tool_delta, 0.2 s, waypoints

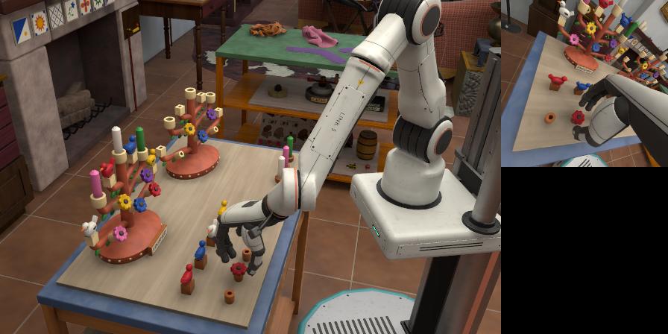R -3 805 891, 0 100 0, -74 0 67, 51, tips 21 30 176, 34 103 178, 9 103 178, -14 57 94, -31 55 85. Base. Camera 879, 1 52 85, 100 -3 0

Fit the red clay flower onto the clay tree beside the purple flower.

R500500514501500500490t500506500i500494500m500494500r500500500l500500500 B500500500
